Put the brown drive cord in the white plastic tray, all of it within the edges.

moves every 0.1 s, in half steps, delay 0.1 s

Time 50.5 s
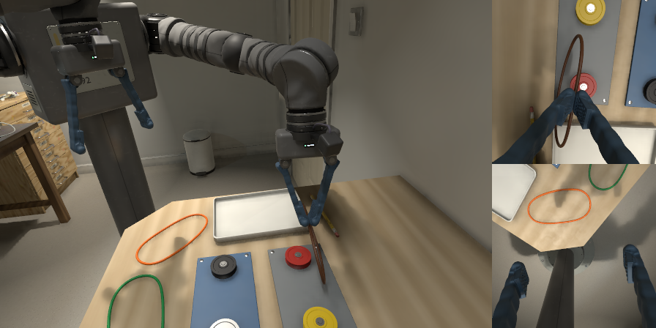C527 R433546376500600500437500422124e366486327 L521584350500598482400500501000e495519441

L511454510
L513444513500502500500
L507438522500506500500
L497446528500514500500
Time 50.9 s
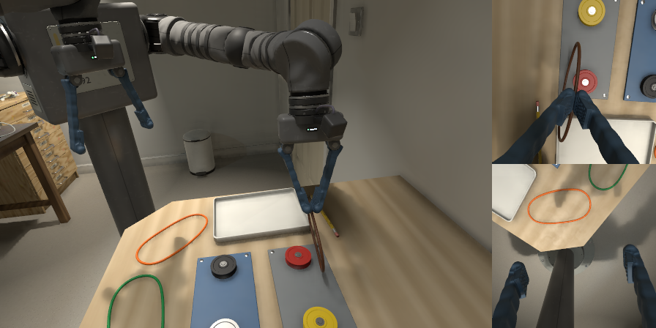C527 R433546376500600500437500422124e366486327 L523577352500598482400500502000e497516443

L486462530501532502500
L480476529501550502500e523494528
L470490531501564502500
L463496535500572500500
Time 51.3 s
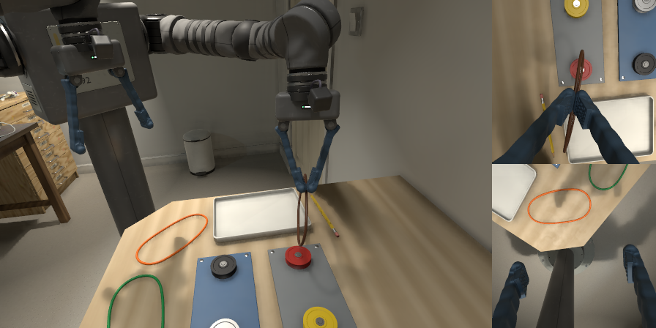C527 R433546376500600500437500422124e366486327 L520570357496598482402500522000e502513449

L457500541500574500500
L454500543501576502500
L452502544501576502500
L454502543501576502500
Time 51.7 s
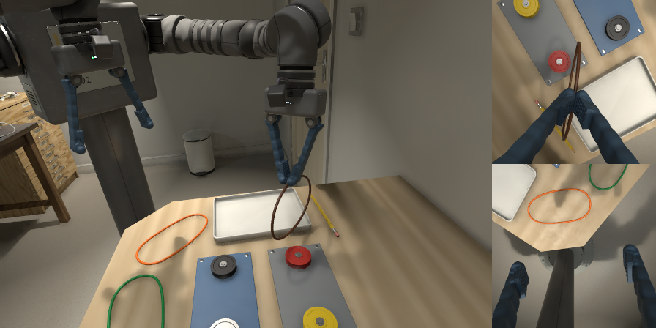C527 R433546376500600500437500422124e366486327 L513570364490598485421501561000e506513455

L454502543501574502500
L456502542501574502500
L461502536501568502500
L469506529501560502500e504498507
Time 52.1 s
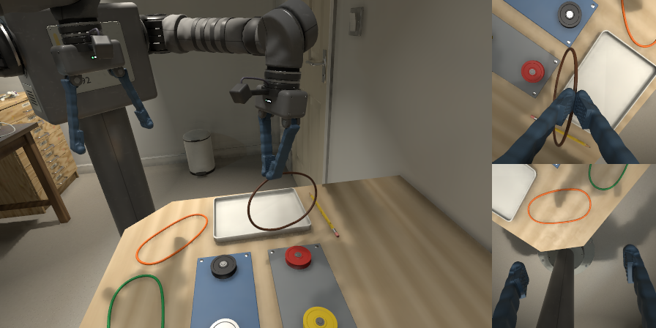C527 R433546376500600500437500422124e366486327 L506571371485598491455501589000e509511460

L476516525501542502500
L478530526501526502500
L483544525
L485556526
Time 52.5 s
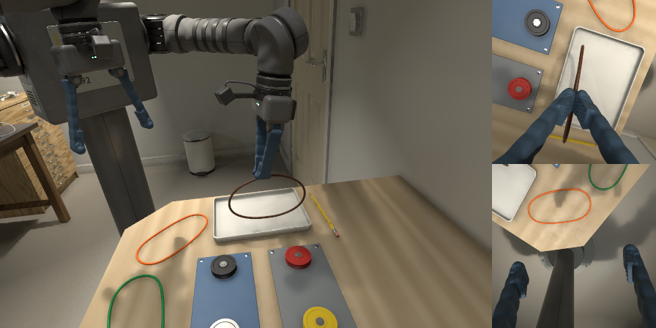C527 R433546376500600500437500422124e366486327 L501574376482598496478500598000e510512462

L482560535
L476562548
L471562563500500500500
L468566570
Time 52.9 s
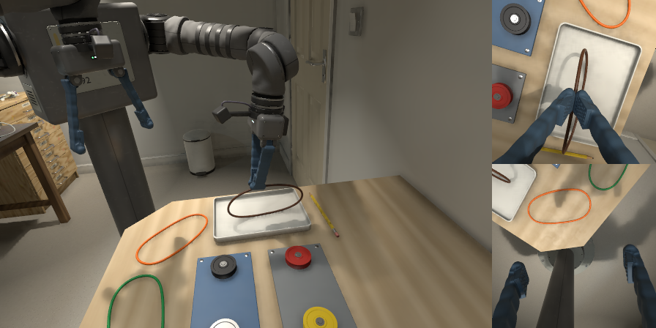C527 R433546376500600500437500422124e366486327 L498584382482598496479500598000e512518467

L467570568
L472572560
L477568545
L485564533
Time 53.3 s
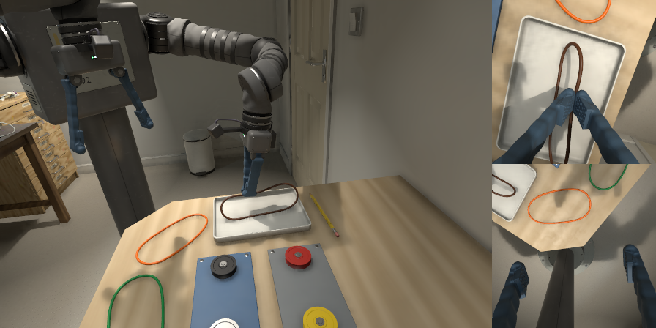C527 R433546376500600500437500422124e366486327 L493596393483598496479500598000e514525478

L489552521e495534518
L494540513e495528510
L497522507
L499510503
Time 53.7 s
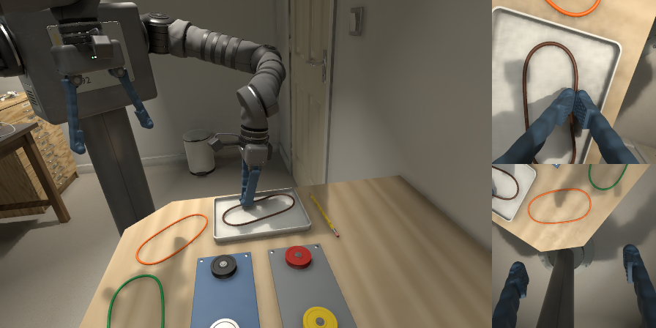C527 R433546376500600500437500422124e366486327 L491605397482598496479500598000e513532482

hold
hold
hold
hold
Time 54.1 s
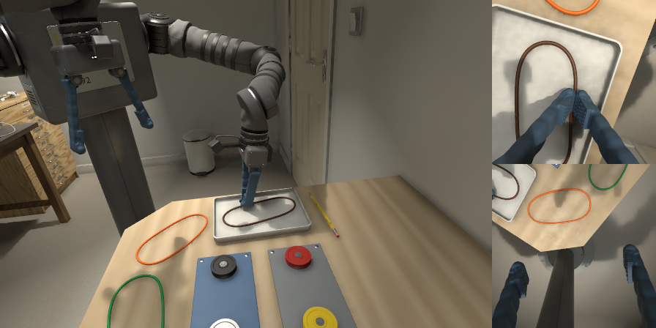C527 R433546376500600500437500422124e366486327 L491605397482598496479500598000e513532482

hold
hold
hold
hold
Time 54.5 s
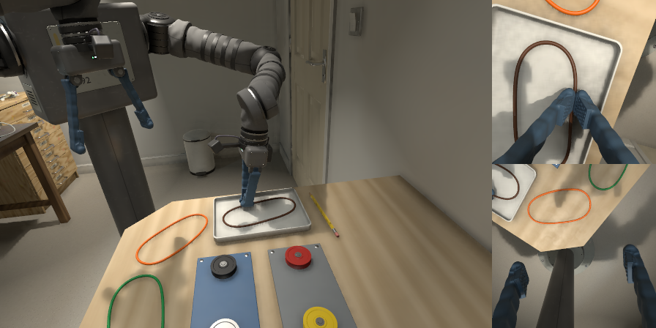C527 R433546376500600500437500422124e366486327 L491605397482598496479500598000e513532482

L500500500500500500518
hold
hold
hold
L500498500
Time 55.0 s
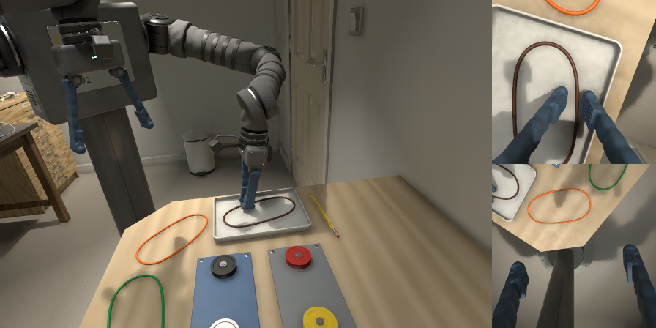C527 R433546376500600500437500422124e366486327 L491605397482598496479500598018e513532482

L500484500
L500466500
L498438504
L495418510
